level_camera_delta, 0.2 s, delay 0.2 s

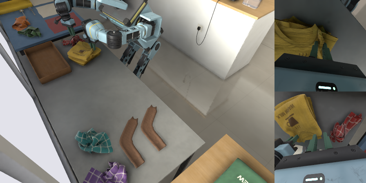R -520 803 1294, 12 99 -7, -83 14 54, 22. L -359 889 1223, 1 100 1, 86 -1 -51, 16. Base. Camera 954, 0 76 65, 100 0 0

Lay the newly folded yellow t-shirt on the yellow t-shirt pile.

R500500500 L500501500500500500495 B500500500
